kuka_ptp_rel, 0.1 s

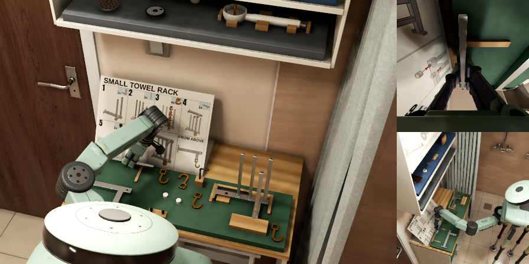R joints -54 111 101 83 91 93 65, 793 231 52, 1 42 -91, -100 3 0, 9. Torso joints 609. Base. Camera -354 -265 1375, 71 15 -69, 22 -97 1

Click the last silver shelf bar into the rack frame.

PTP_REL {A1 -0.15, A2 0.49, A3 -0.53, A4 -0.09, A5 -0.52, A6 0.32, A7 0.26}
GRIP(0.2)
